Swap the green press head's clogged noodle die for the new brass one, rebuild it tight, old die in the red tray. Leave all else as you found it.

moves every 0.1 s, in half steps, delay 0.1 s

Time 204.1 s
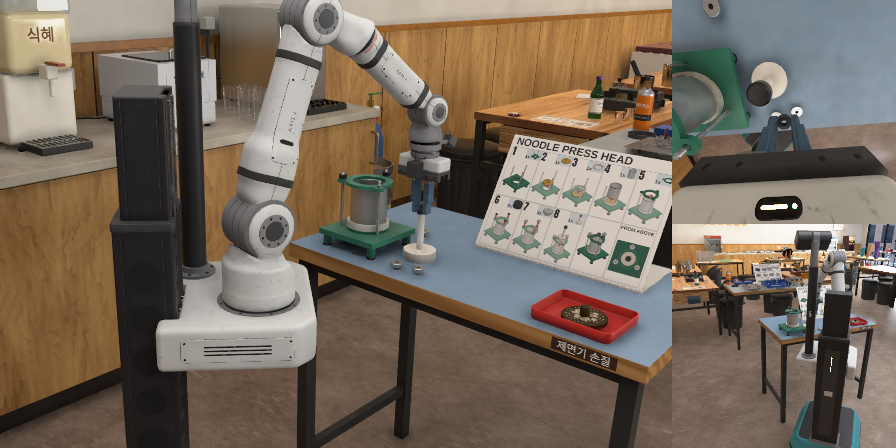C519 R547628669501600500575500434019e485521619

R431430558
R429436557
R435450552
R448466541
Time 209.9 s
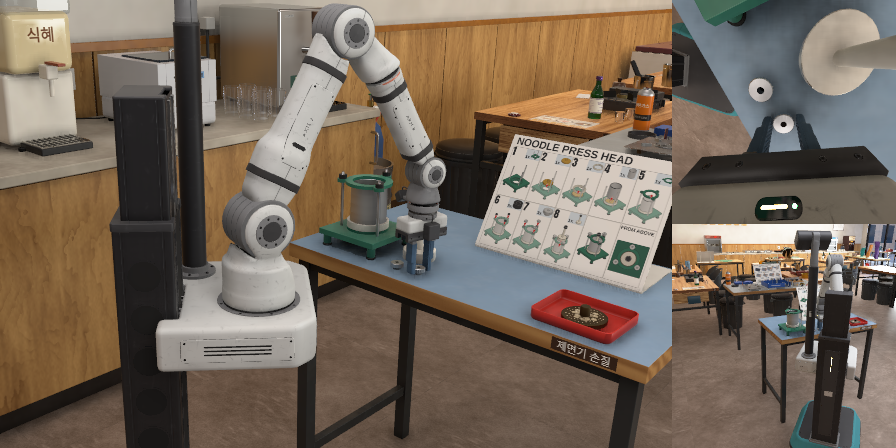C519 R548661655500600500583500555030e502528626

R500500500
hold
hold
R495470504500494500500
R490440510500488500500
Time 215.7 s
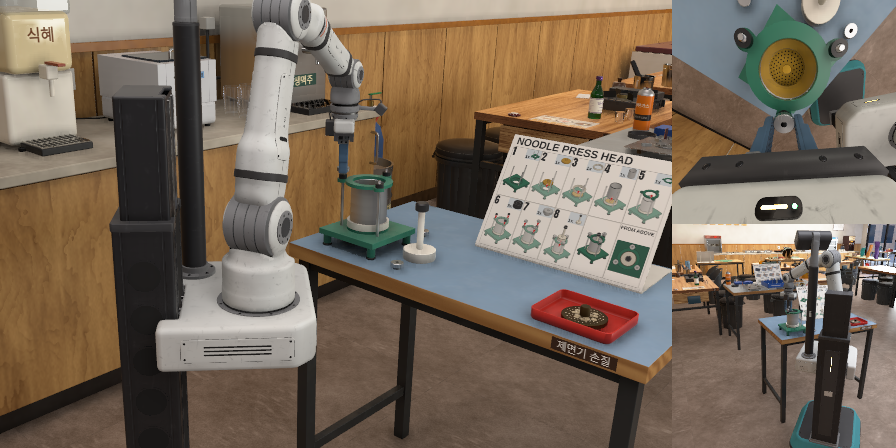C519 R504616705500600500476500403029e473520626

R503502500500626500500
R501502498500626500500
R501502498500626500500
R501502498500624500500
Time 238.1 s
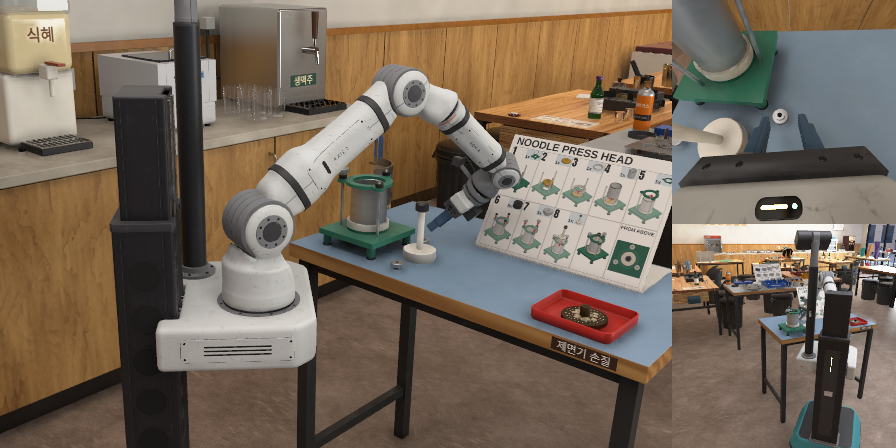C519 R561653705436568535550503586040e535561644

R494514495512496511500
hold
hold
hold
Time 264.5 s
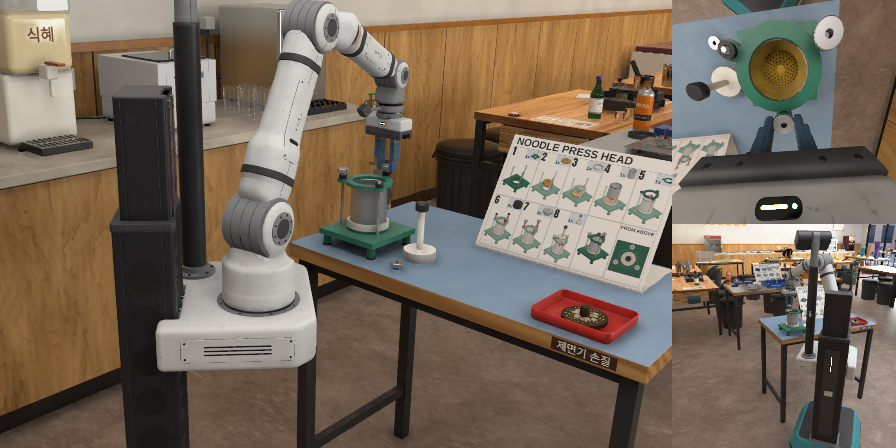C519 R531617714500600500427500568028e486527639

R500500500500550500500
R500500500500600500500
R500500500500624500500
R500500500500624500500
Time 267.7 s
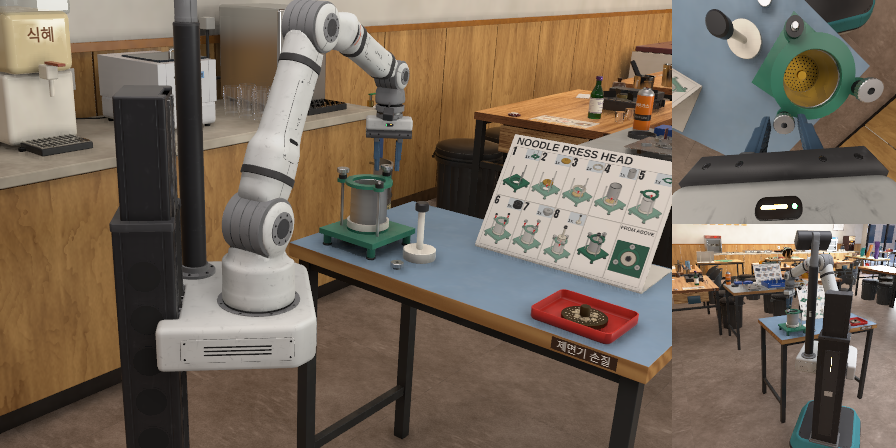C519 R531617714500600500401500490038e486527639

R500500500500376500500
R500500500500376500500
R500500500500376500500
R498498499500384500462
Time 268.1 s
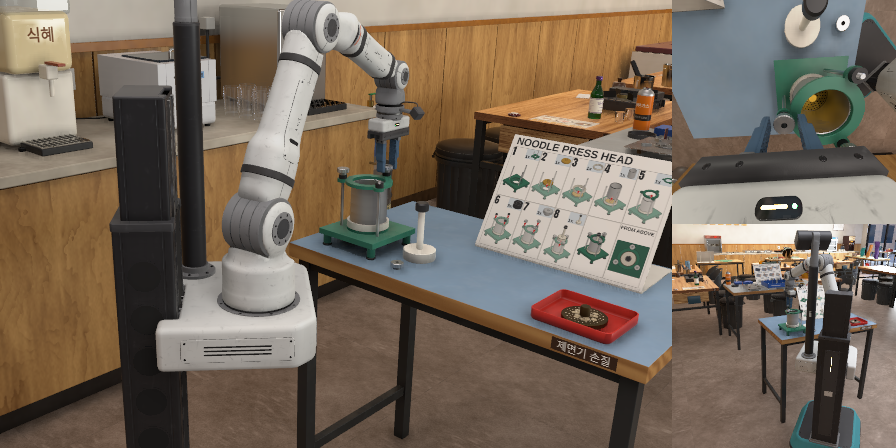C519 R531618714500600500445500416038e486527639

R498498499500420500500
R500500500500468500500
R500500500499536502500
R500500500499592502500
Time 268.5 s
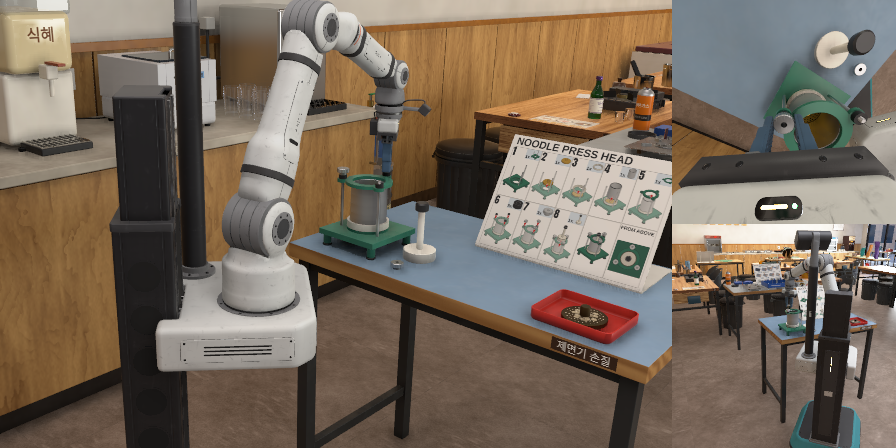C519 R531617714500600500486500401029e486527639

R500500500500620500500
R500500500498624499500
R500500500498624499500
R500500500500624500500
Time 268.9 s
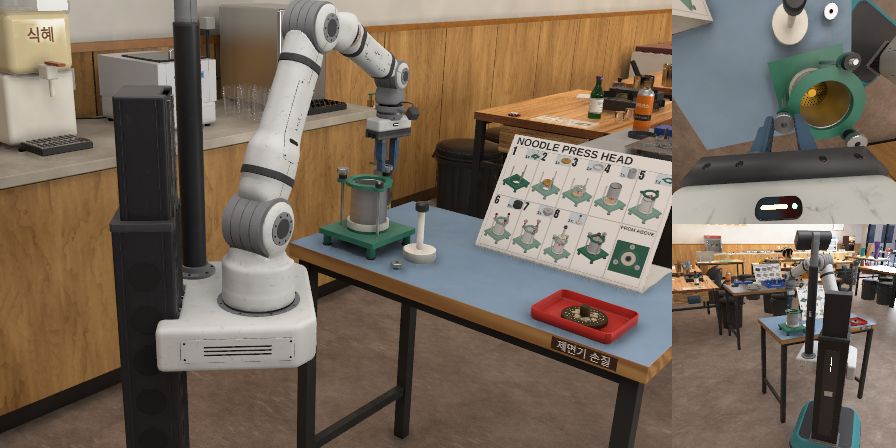C519 R531617714500600500417500444029e486527639

R500500500500624500500
R500500500500616500515
R498500499500580500500
R498500499500540500500
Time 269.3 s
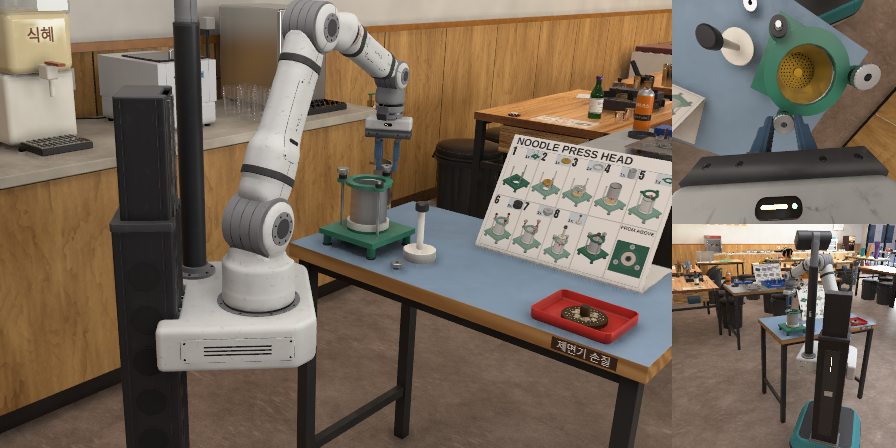C519 R531617714500600500403500524029e486527639

R498500499500514500500
hold
hold
R501476491500484500500
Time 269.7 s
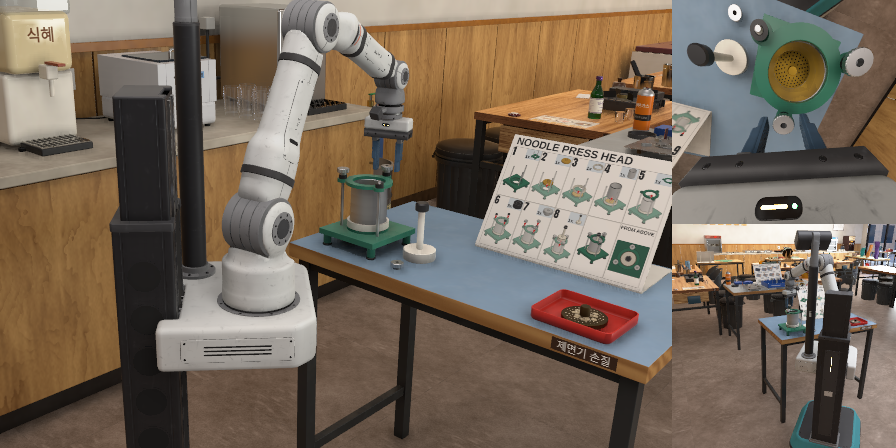C519 R531618714500600500406500534044e486527639

R502454480500464500500
R503460458500432500500
R505486442500404500500
R508504434500390500500
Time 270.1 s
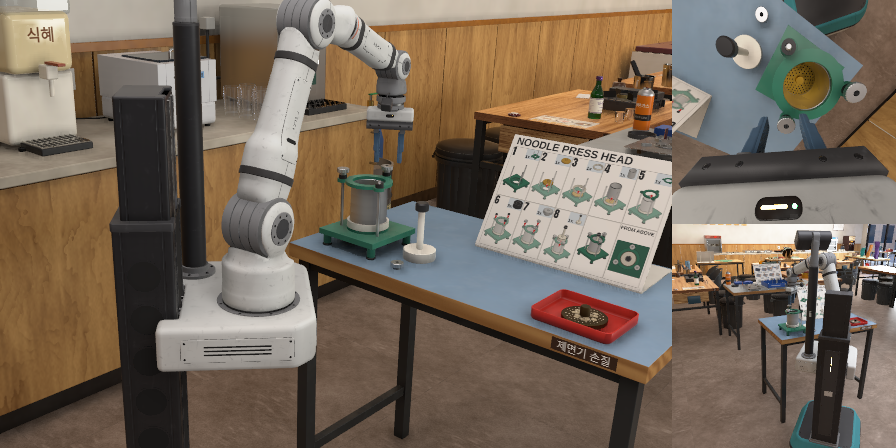C519 R532611708500600500400500500044e484525634

R507506433500388500500
R505506435500388500500
R505506435500388500500
R507508433500388500500
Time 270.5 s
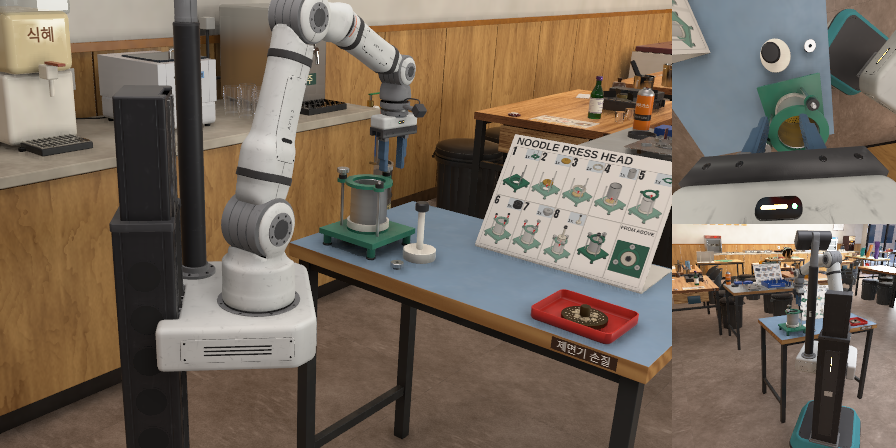C519 R533612694500600501431501428044e481521626

R507508433498388499500
R507508433498388499500
R505512435500390500500
R505534439499398502500
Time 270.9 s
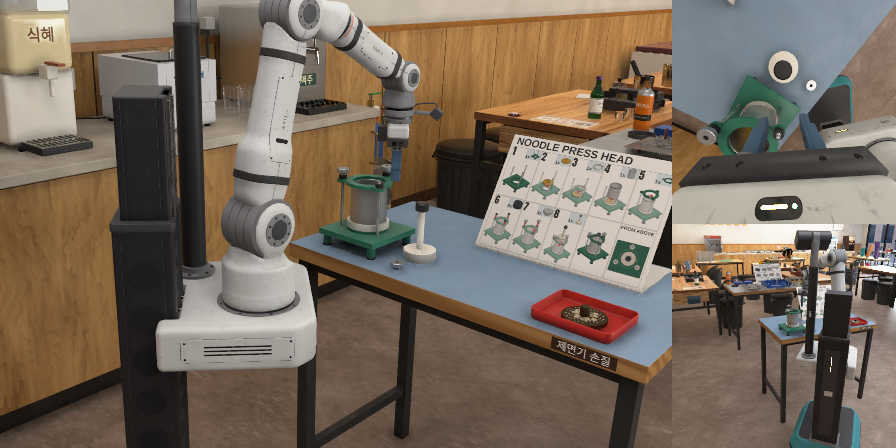C519 R535614680501600501504501400044e477519618

R504558446497408500500
R505584456498422499500
R504598461500434500500
R504606464500440500500
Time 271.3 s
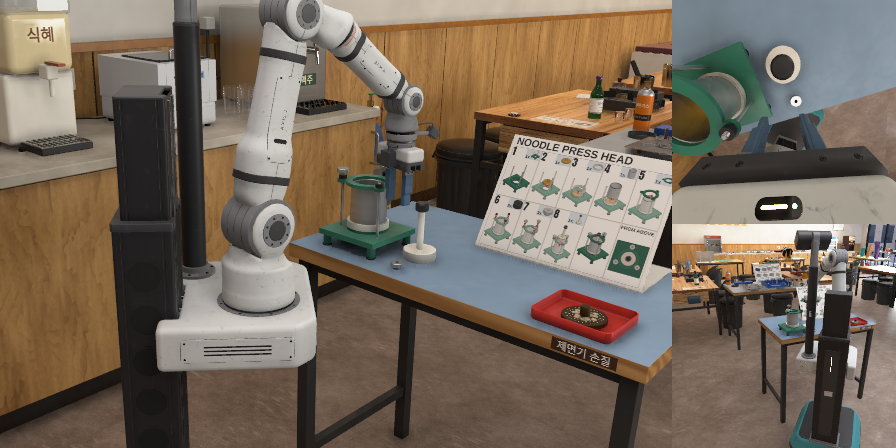C519 R536628670500600500562500421044e478519616

R503604465500442500500
R501588471500450500500
R501566478500462500500
R501538488500478500500
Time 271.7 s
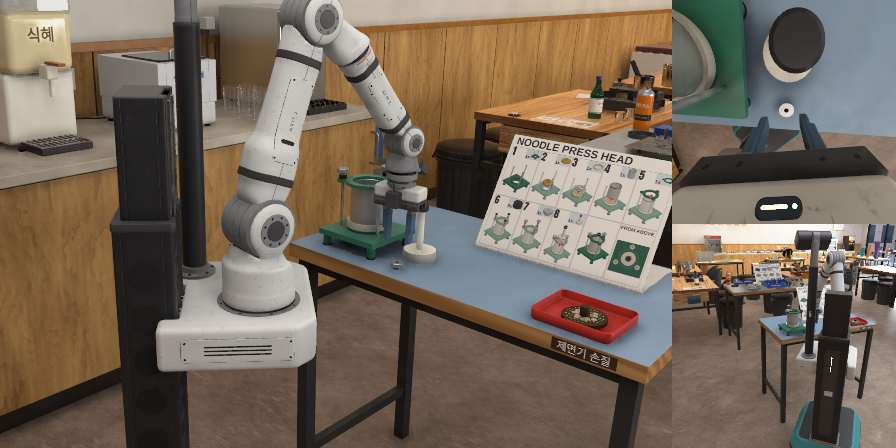C519 R536648663499600500587500450044e486522621

hold
hold
hold
hold
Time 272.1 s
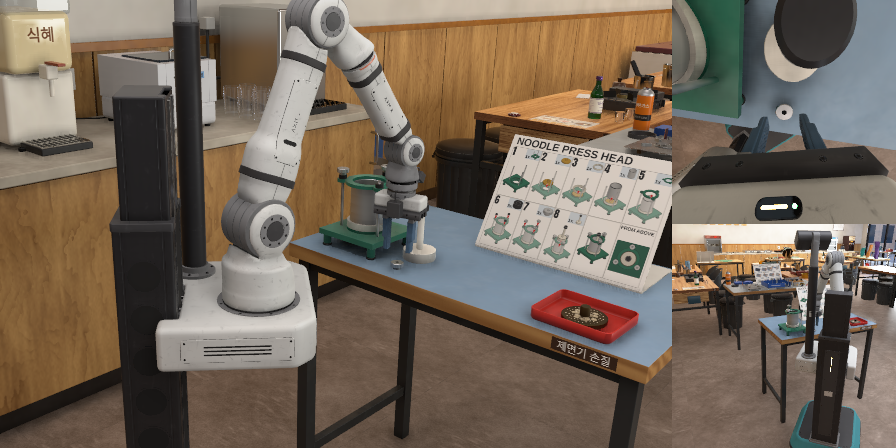C519 R536651662500600500590500456044e489523623

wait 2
R500510500
R500522500
R500536500
R500540500
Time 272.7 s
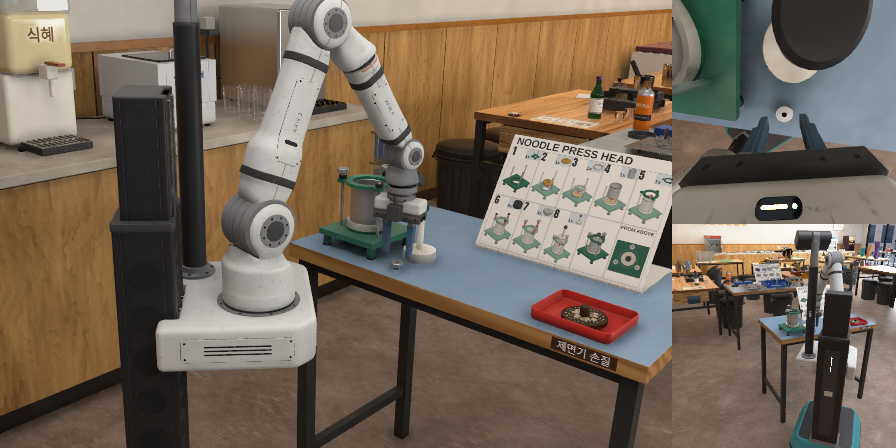C519 R536654662500600500590500456044e491523624

R500536500
R498526499501500498460
R500514500501500498460
R500506500500500500460
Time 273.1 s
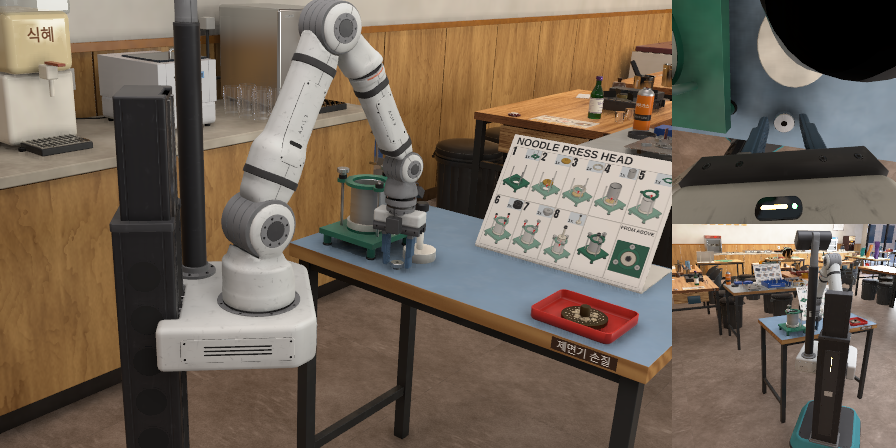C519 R536661662500600500590500456044e495526628

R500502500
R500500500500500500466
hold
R500500500
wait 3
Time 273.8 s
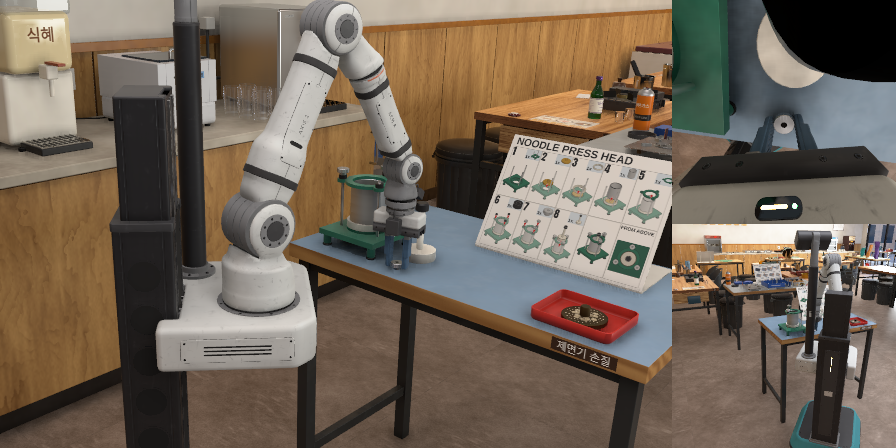C519 R536661662500600500590500456029e496526628

hold
R498470503500484500500
R495438511500462500500
R490412520500430500500
R487406528500406500500
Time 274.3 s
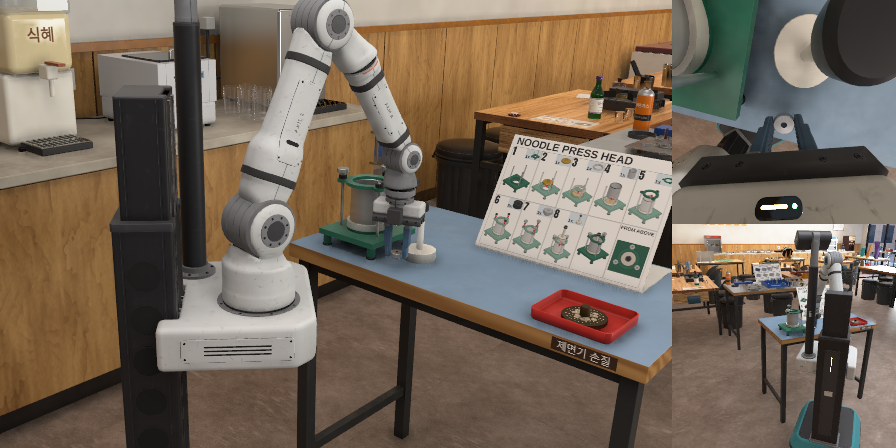C519 R535651664500600500598500481029e488523624

R485400534500394500500
R485400534500390500500
R485400534500390500500
R487402532500390500500
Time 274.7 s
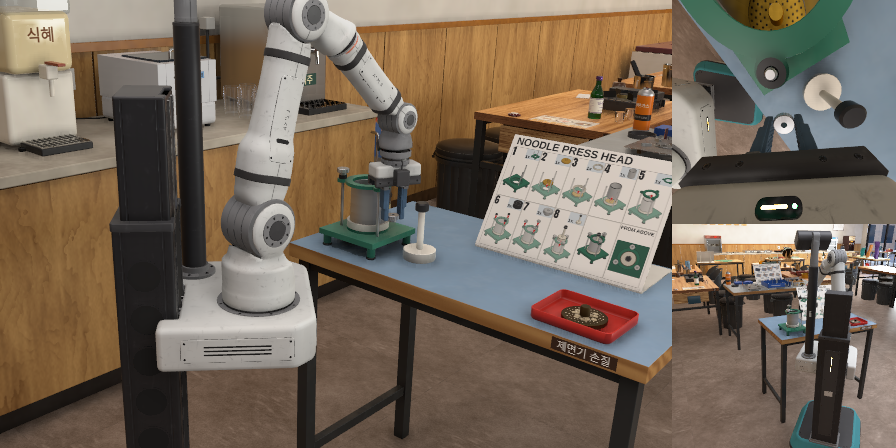C519 R533632670501600500588500547029e480520618

R487406532502390501500
R485414534500390503500
R485436534499390502500
R484456533500390500500
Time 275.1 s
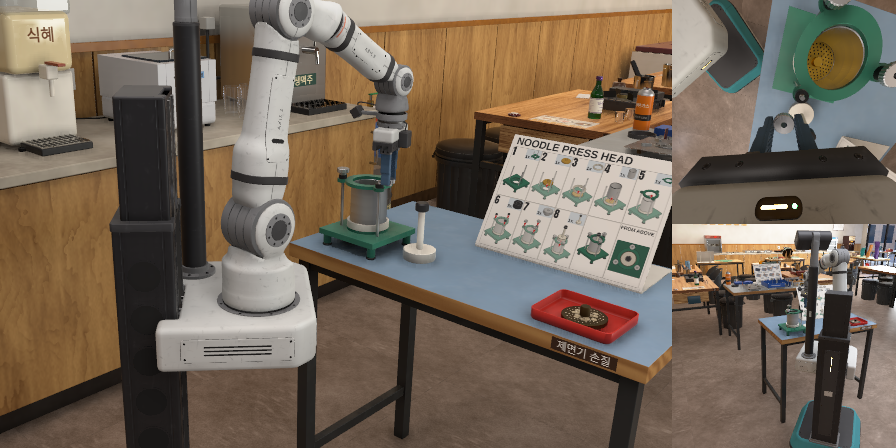C519 R530614677500600500529500596029e473518613

R485470531502392501500
R487474532502394501500
R490480527500408500500
R490484520500428500500
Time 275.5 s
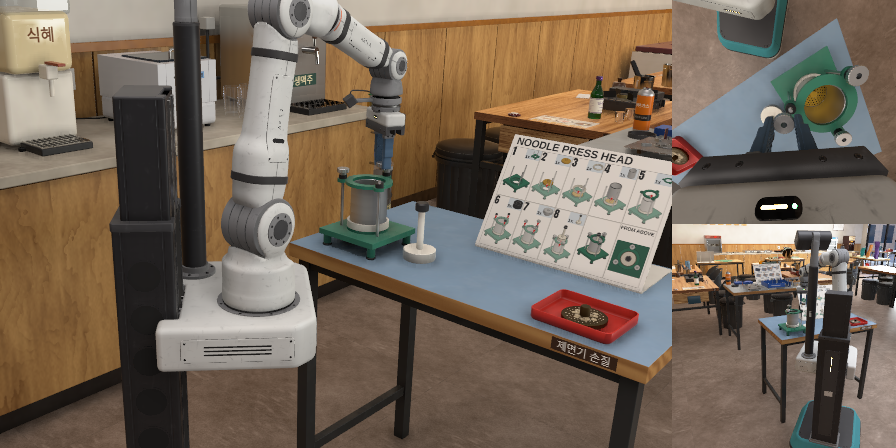C519 R526607684500600500454500589029e472518614

R495490511502460501500
hold
R500500500500498500500
R500500500
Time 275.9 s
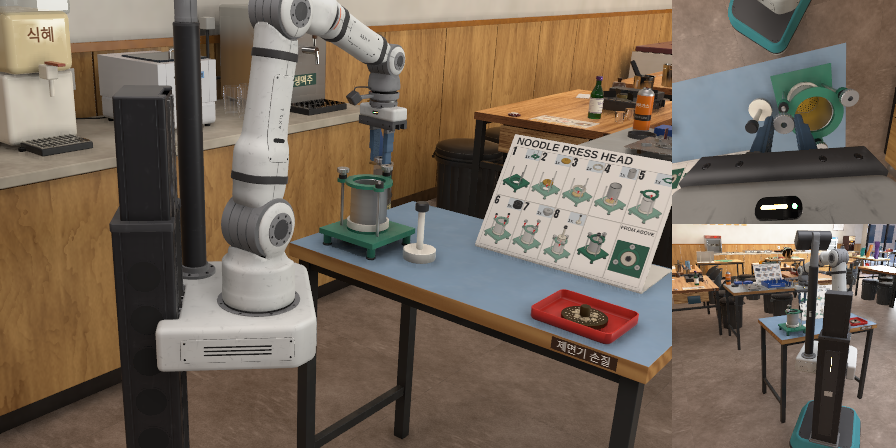C519 R525606686500600500434500575029e473518615

hold
hold
hold
R498512499
R498526499
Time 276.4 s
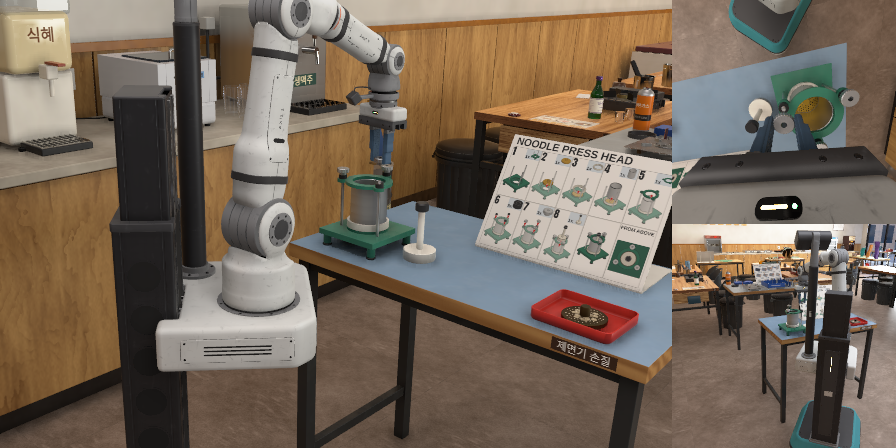C519 R525606686500600500433500575029e473518615

R500538500
R500542500
R500538500
R500526500
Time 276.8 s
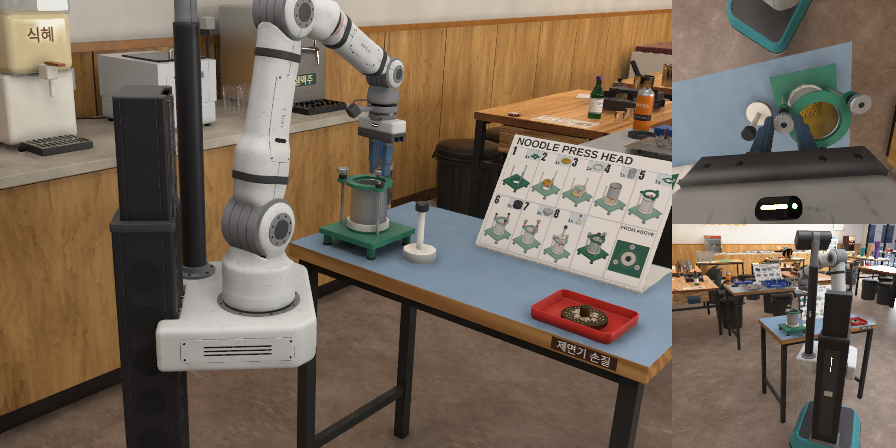C519 R525614686500600500433500575029e474519617

R500514500
hold
hold
R500502500500550500500
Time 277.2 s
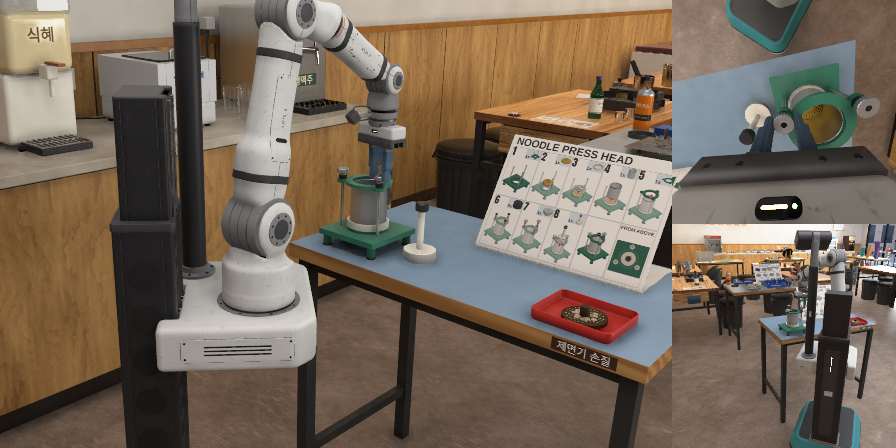C519 R525616686500600500433500575029e475519618

R500502500500600500500
R500502500500624500500
R500502500500626500500
R500502500500626500500
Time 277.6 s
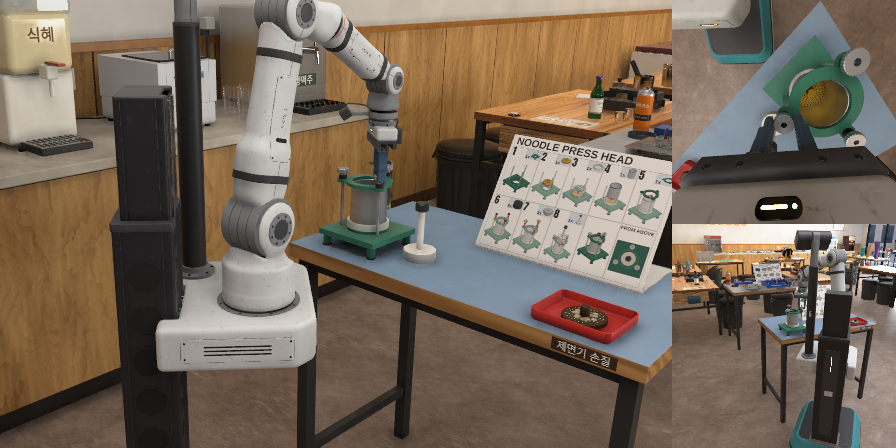C519 R525616686500600500494500600029e475519618

R500502500498626499500
R500502500498626499500
R500502500500626500500
R500502500500626500500
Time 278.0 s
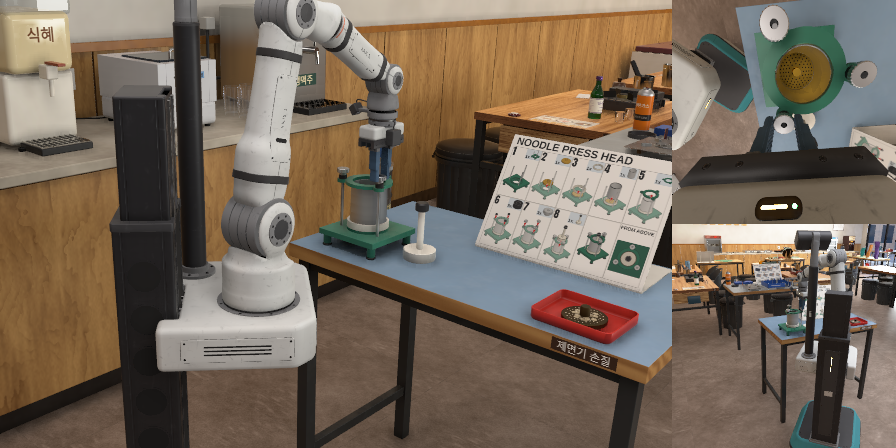C519 R525616686500600500574500567029e475519618

R500502500500626500500
R500502500500626500500
R500502500500626500500
R500502500499626502500
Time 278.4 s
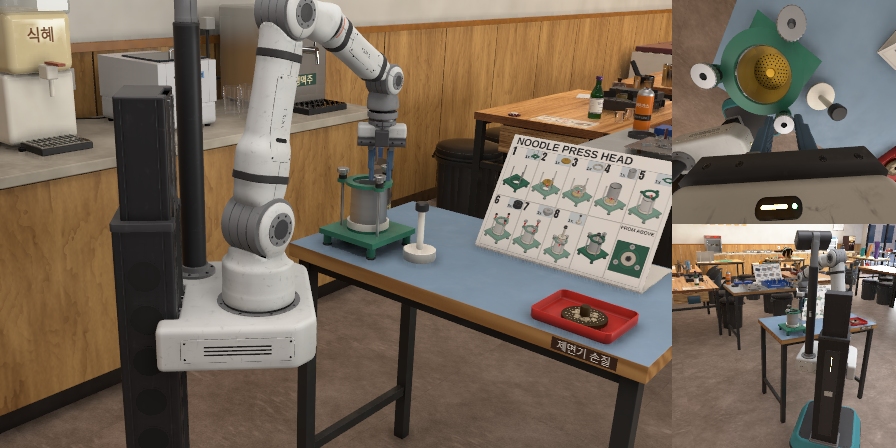C519 R526616686500600500599500484029e475519618

R500502500499626502500
R500502500500628500500
R500502500500628500500
R498502499500626500500
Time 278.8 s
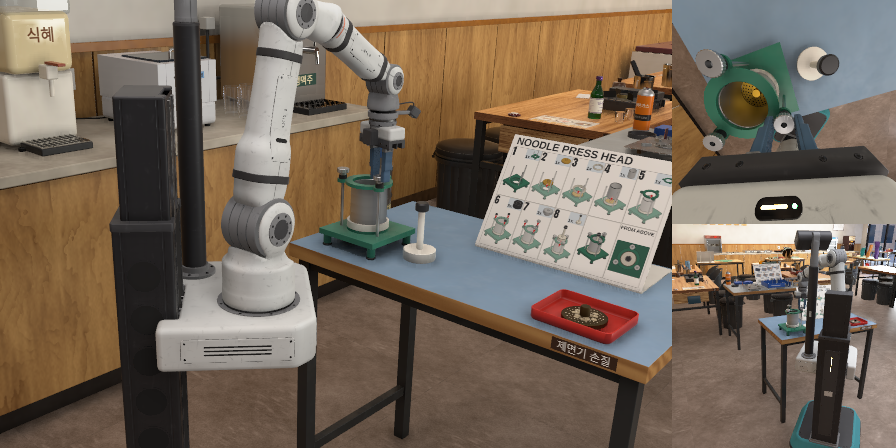C519 R526616686500600500549500413029e475519618

R498502499500626500500
R498502499499626502500
R498502499499626502500
R498502499500626500500
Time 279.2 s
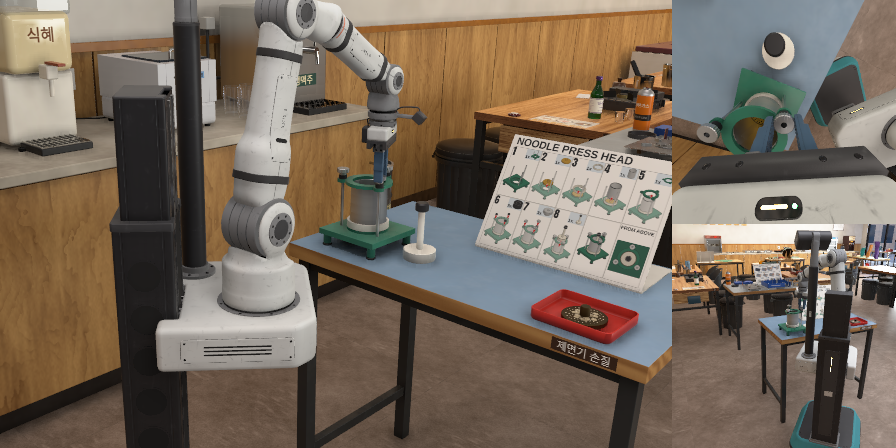C519 R526616686500600500463500407029e475519618

R498502499499626502500
R498502499499626502500
R498502499500626500500
R498502499500626500500
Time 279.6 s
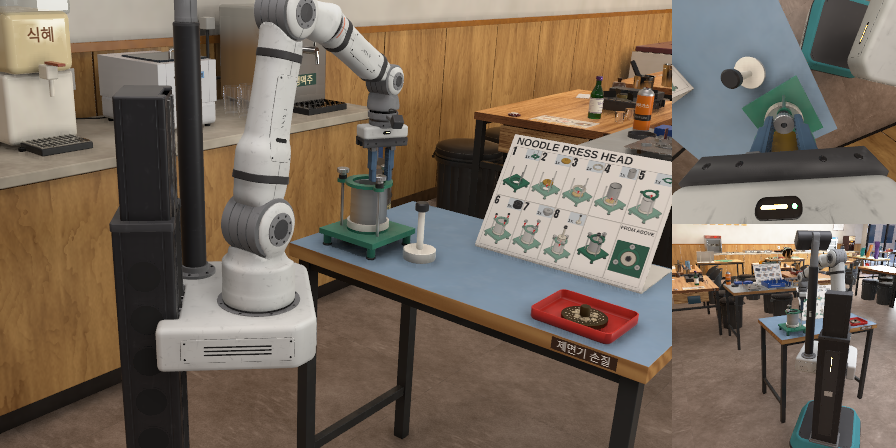C519 R526617686500600501402500482029e475519618

R498502499499620502510
R498502499499582502500
hold
R500502500500464500500
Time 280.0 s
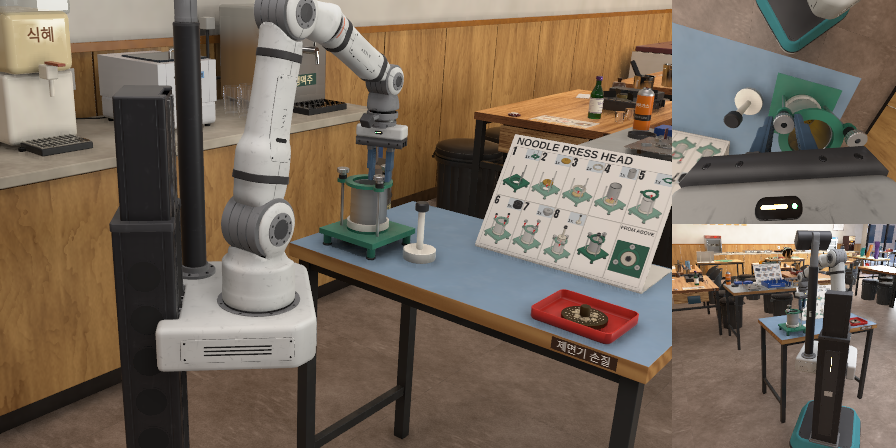C519 R525617685500600500408500539034e475519618

R502500501500408500500
R500498503500380500500
R500498500500376500500
R500500500500376500500
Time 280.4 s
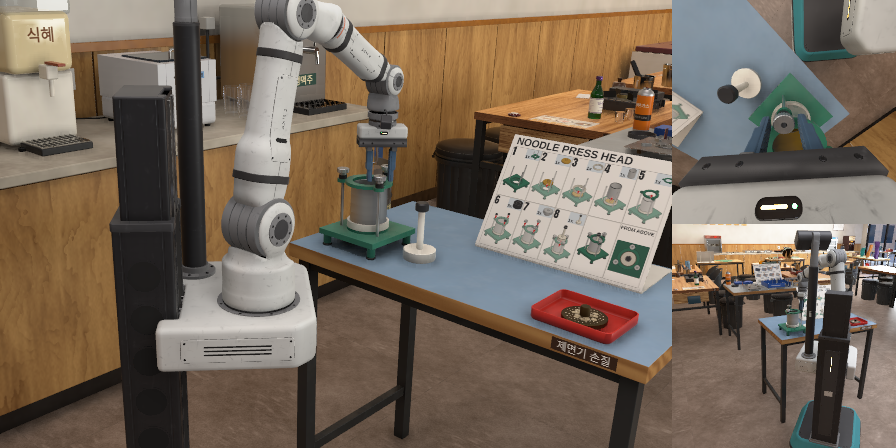C519 R526617686500600500403500477039e475519618

R500500500500374500500
R500500500500374500500
R500500500500376500500
R500500500500376500500
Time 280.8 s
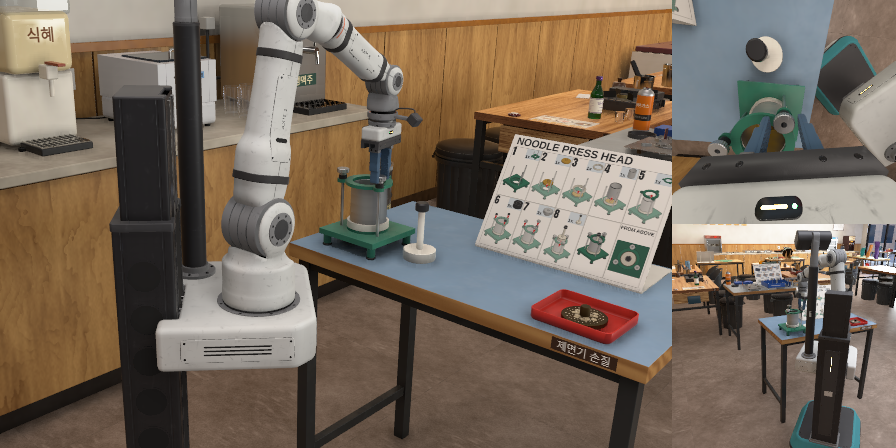C519 R526617686501600500458500409039e475519618

R500500500499374502500
R500500500499374502500
R500500500502376501500
R500500500502376501500
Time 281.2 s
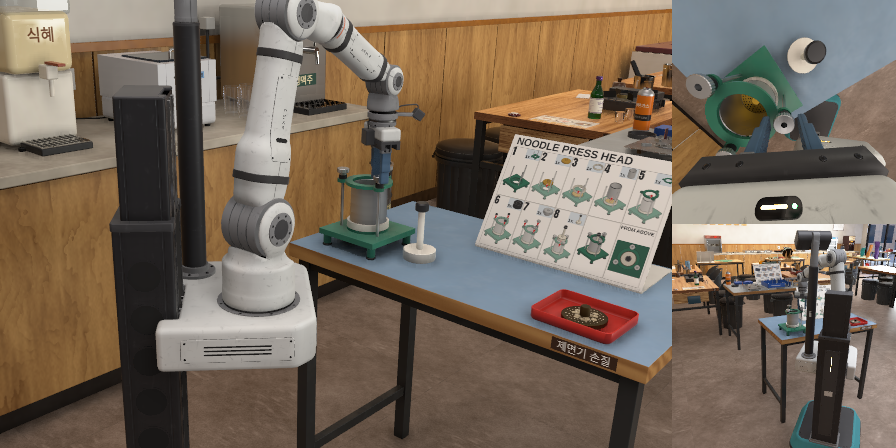C519 R526617686500600500554500416039e475519618

R498498499500376500500
R500500500500376500500
R500500500500374500500
R500500500500374500500
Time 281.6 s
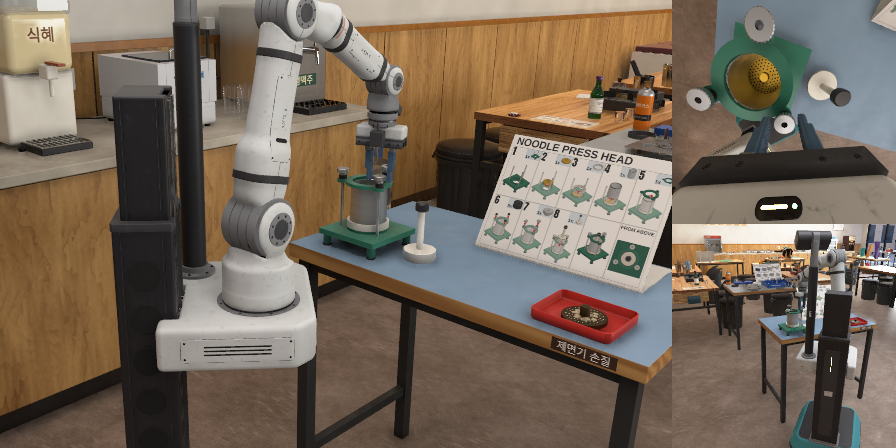C519 R525617686500600500598500478039e475519618

R500500500500376500500
R500500500500376500500
R500500500500376500500
R500498500502374501500
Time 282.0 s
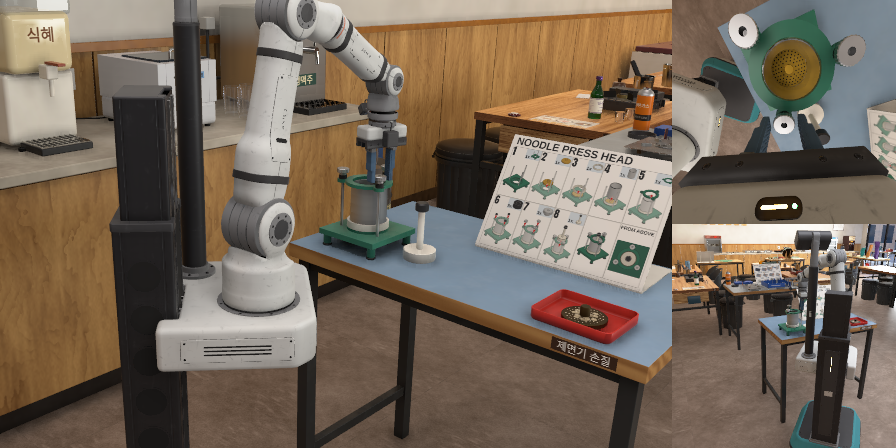C519 R526617686500600500578500563039e475519618

R500498500502374501500
R500500500500376500500
R500500500500376500500
R500500500500376500500
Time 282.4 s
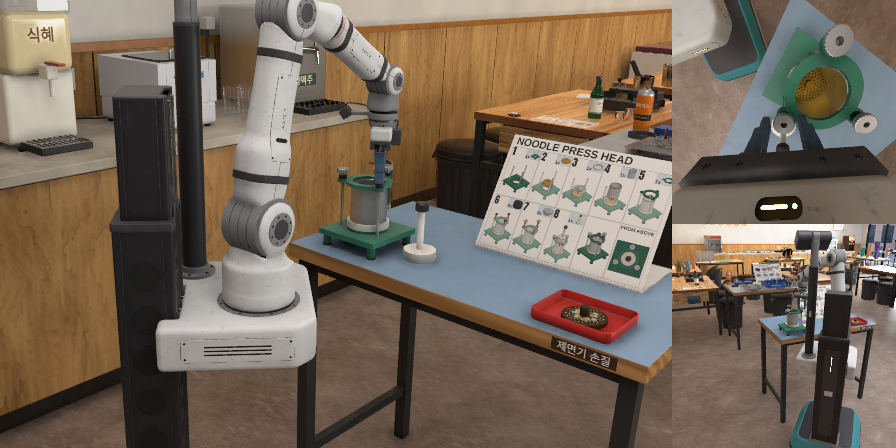C519 R525617686500600500500500600039e475519618

R500500500502382501461
R500500500502418501500
R500500500500460500500
hold
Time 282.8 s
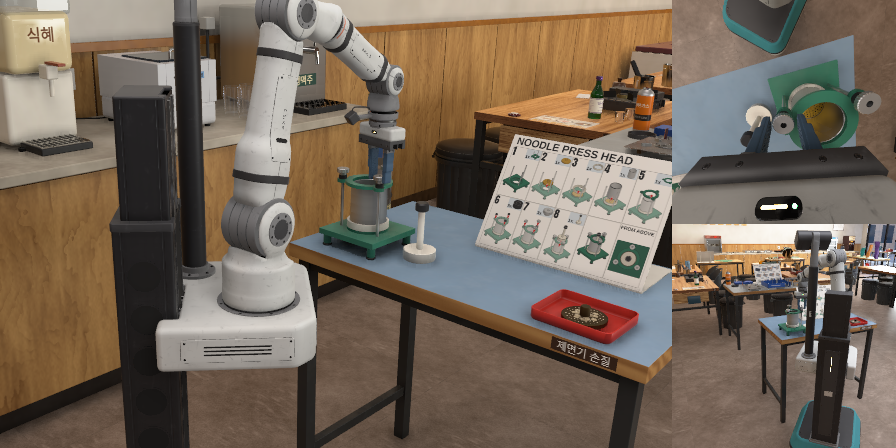C519 R526617686500600500436500576032e475519618

R500500500500498500500
hold
hold
R500500500500550500500
R500500500500598500500
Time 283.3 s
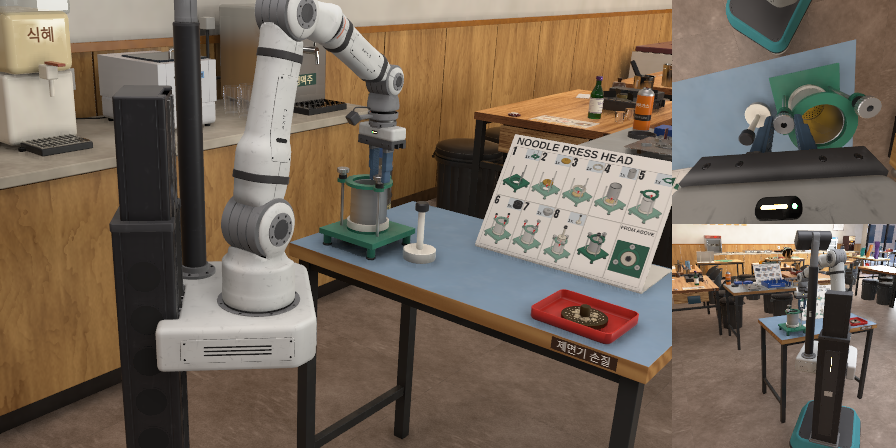C519 R526617686500600500443500582028e475519618

R500500500500622500500
R500500500500624500500
R500500500498626499500
R500500500498626499500
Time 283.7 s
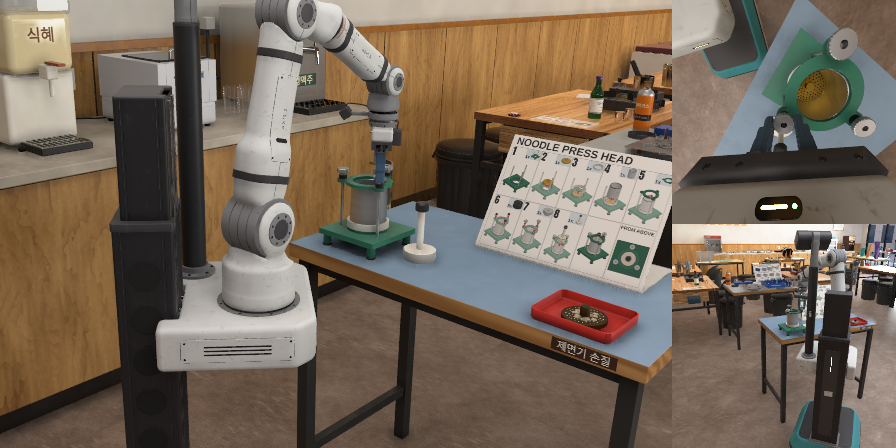C519 R526617686500600500528500596028e475519618

R500500500498624499500
R500500500500624500500
R500500500500626500500
R500500500500626500500
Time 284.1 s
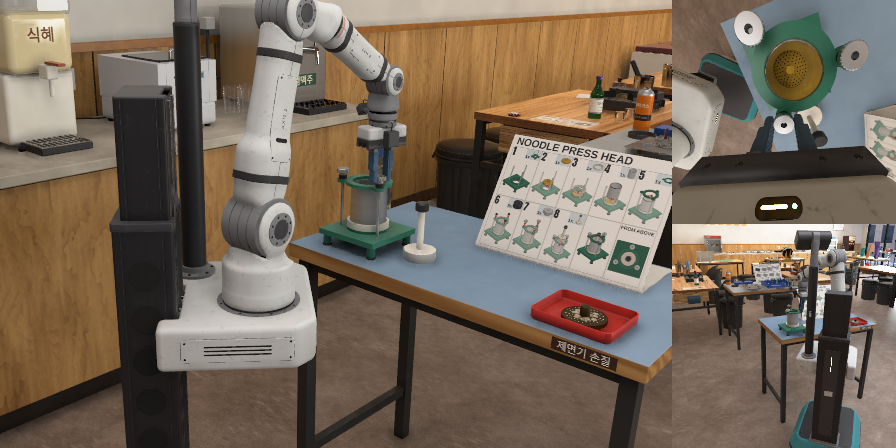C519 R526617686500600500587500549028e475519618

R500500500500624500500
R500500500500624500500
R500500500498626499500
R500500500497626500500
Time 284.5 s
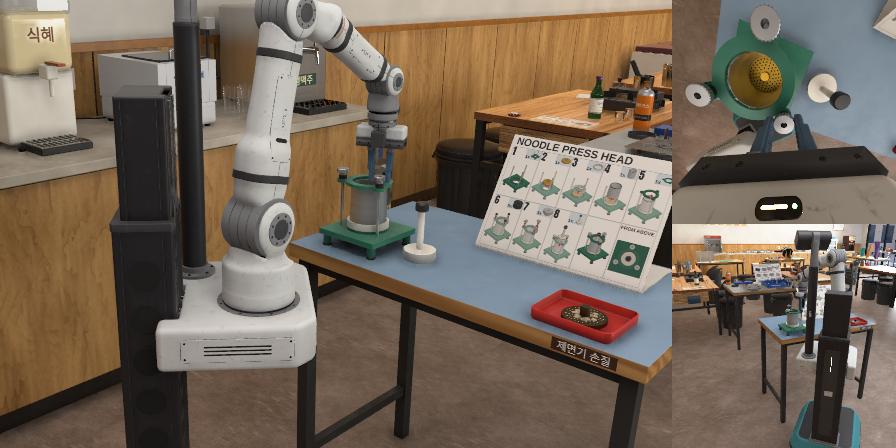C519 R526617686500600500593500462028e475519618

R500500500500624500500
R500500500500624500500
R500500500500626500500
R500500500500626500500
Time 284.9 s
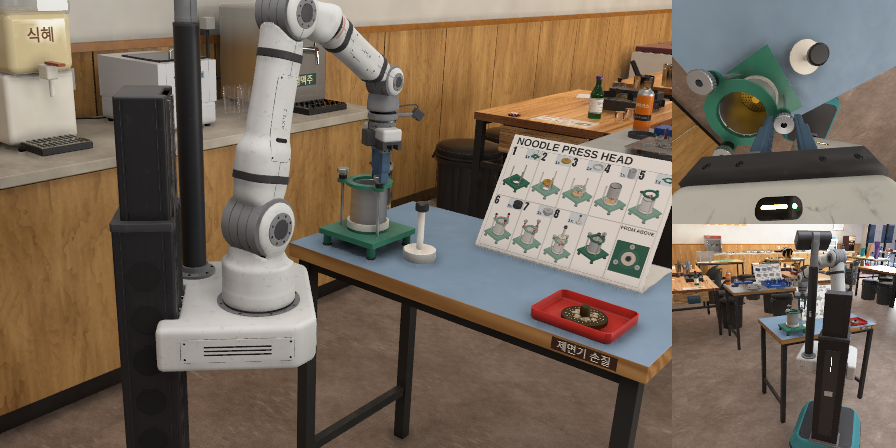C519 R526617686500600500528500404028e475519618

R500500500500624500500
R500500500498624499500
R500500500498626499500
R500500500500626500500
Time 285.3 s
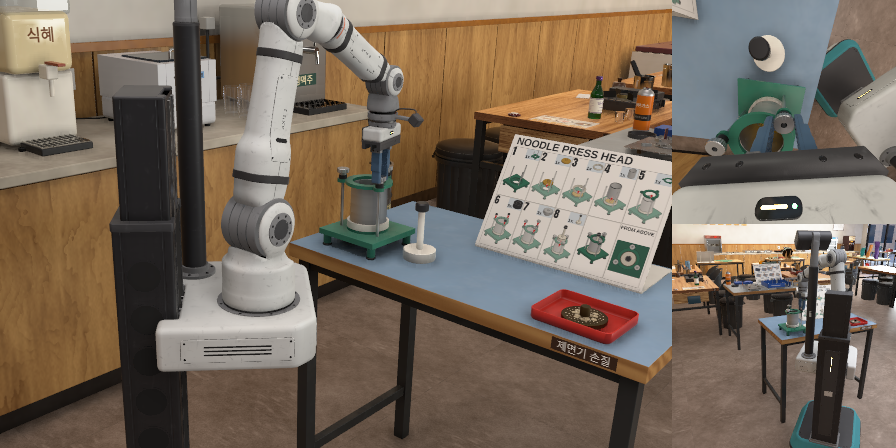C519 R526617686500600500434500425028e475519618

R500500500500624500500
R500500500500624500500
R500500500500626500500
R500500500500618500510
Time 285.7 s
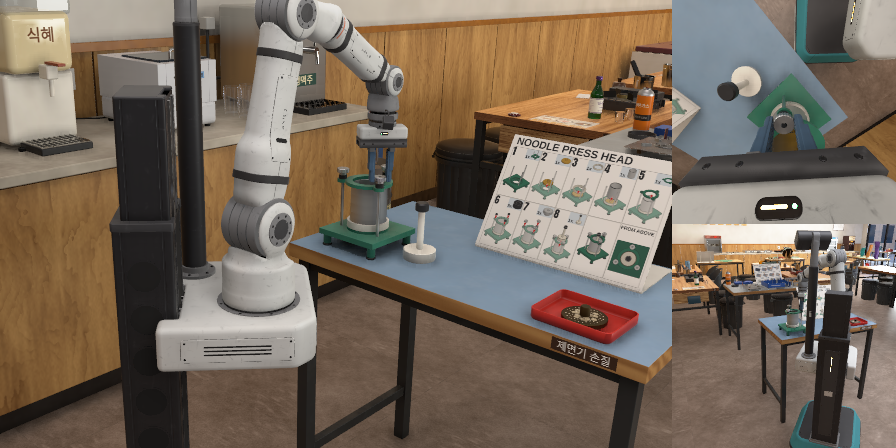C519 R526617686500600500400500494028e475519618

R500500500500580500500
hold
R500500500500464500500
R500500500500408500500
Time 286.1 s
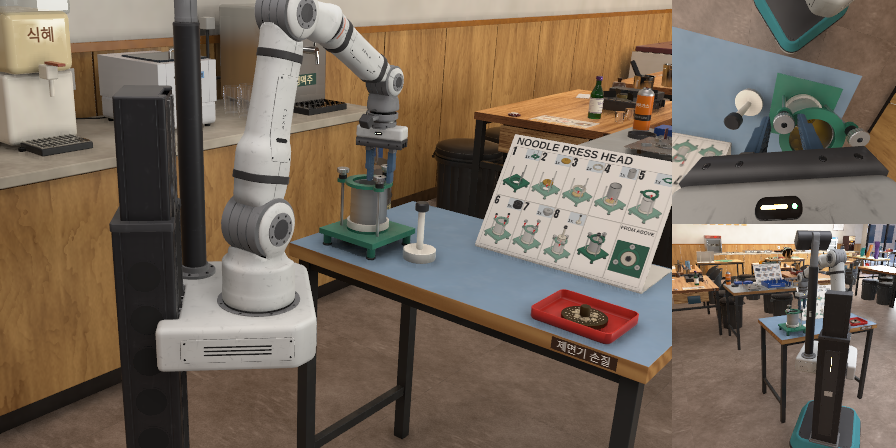C519 R526617686500600500407500537038e475519618

R500500500500380500500
R498500499500376500500
R498500499500374500500
R500498500500374500500
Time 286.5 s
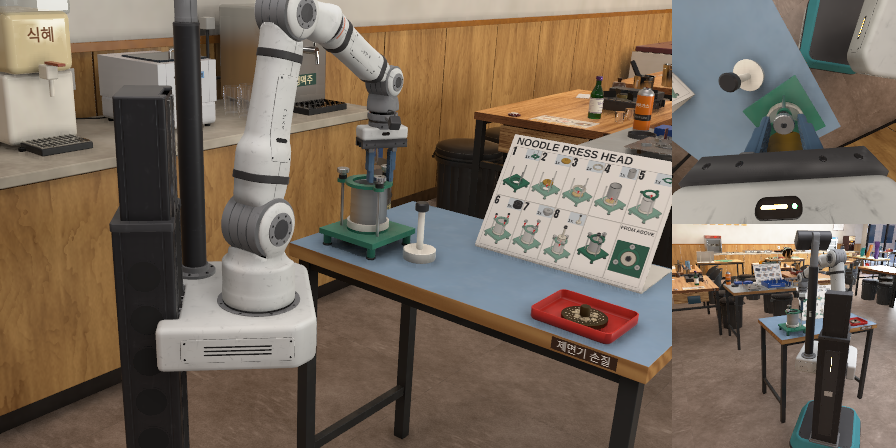C519 R525617686500600500410500456038e475519618

R500498500500376500500
R500500500499376502500
R500500500499376502500
R502500501502374501500
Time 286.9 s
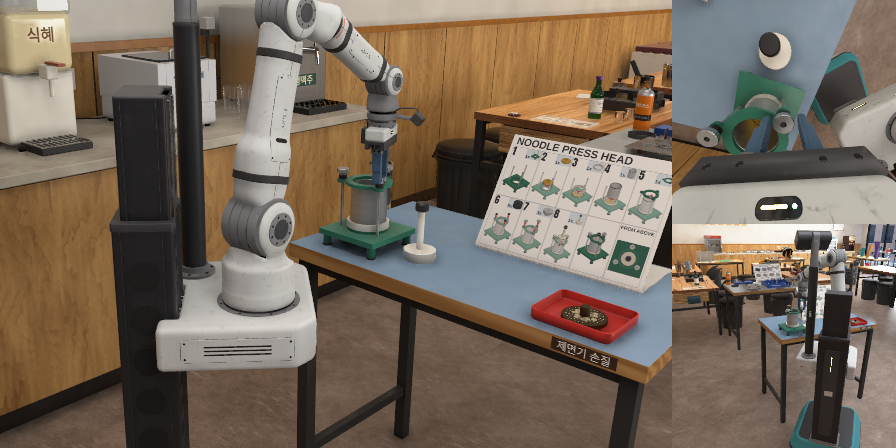C519 R525617686500600499489499401038e475519618

R500500500502374501500
R498500499500376500500
R500500500500376500500
R500500500500376500500
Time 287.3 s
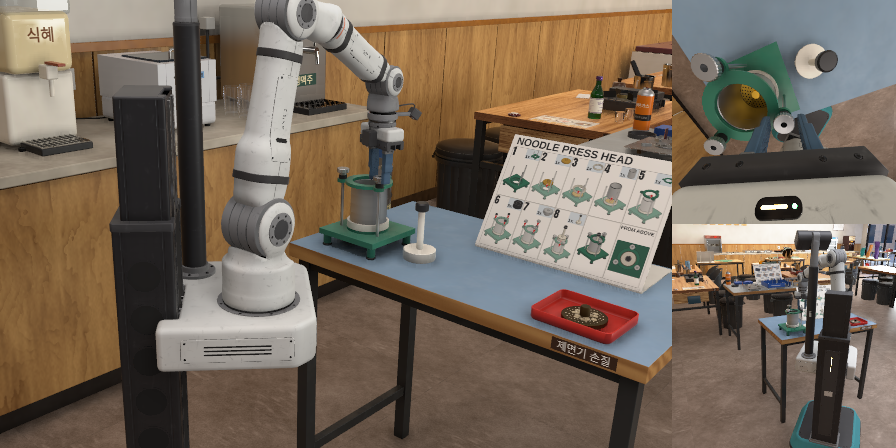C519 R525617686500600500563500422038e475519618

R500500500500374500500
R500500500500374500500
R500498500500376500500
R500498500500376500500
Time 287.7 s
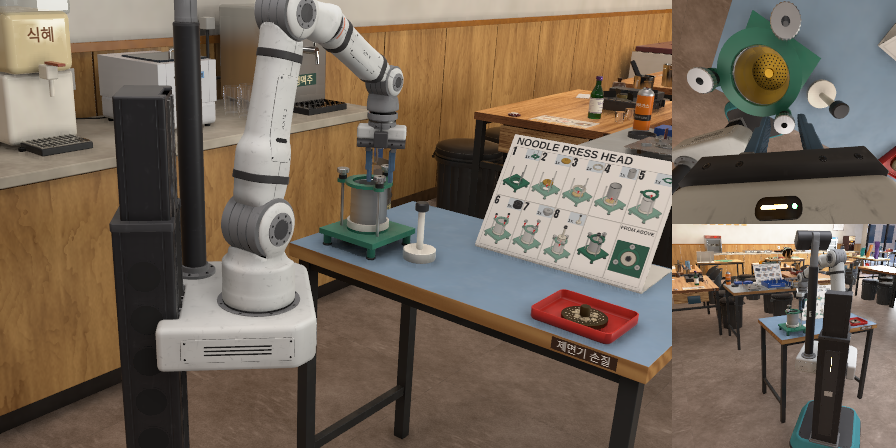C519 R526617686500600500599500512038e475519618

R500500500500374500500
R500500500500374500500
R500500500500376500500
R500500500502376501500
